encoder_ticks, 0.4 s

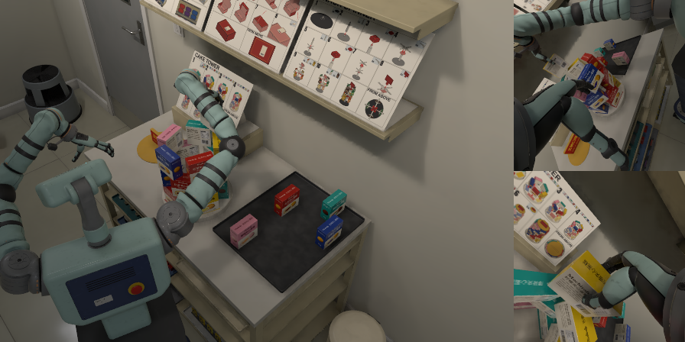R joints 116 90 -74 81 127 -149 135, 497 -516 412, -1 -2 -100, 30 -95 2, 41, tips 13 11 104, 17 65 105, 3 65 106. L joints 102 31 -41 78 145 -111 11, 461 -48 360, -4 -1 -100, 20 98 -2, 81, tips 13 27 93, 18 -105 94, 4 -105 95. Torso joints 202. Base. Camera -836 -82 1417, 65 -31 -69, -42 -91 1
3363,3075,1203,2967,3497,353,3587,41,13,11,104,17,65,105,3,65,106,3213,2404,1586,2933,3703,787,2168,81,13,27,93,18,-105,94,4,-105,95,202,0,0,2048

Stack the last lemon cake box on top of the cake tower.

3336,3086,1206,2997,3475,387,3581,25,13,23,103,17,58,104,4,59,105,3212,2404,1586,2934,3703,787,2168,81,13,27,93,18,-105,94,4,-106,94,202,0,0,2048
